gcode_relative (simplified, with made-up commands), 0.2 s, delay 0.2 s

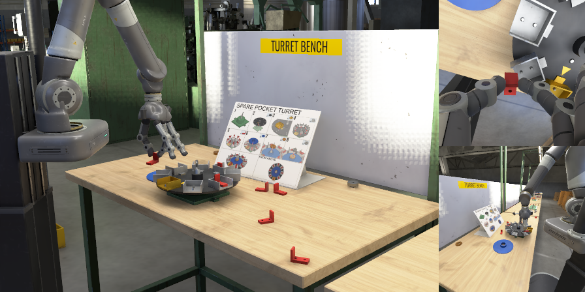R 302 223 1014, 0 -8 -100, 89 -44 4, 16, tips 0 -21 175, 30 103 174, 0 18 177, -30 96 176. Base. Camera 675 -1547 1450, -8 97 -23, 100 8 -3

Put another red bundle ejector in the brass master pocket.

G91 G1 X28.1 Y-34.8 Z-2.6 A0.1 B-0.2 C-6.2 S0.8
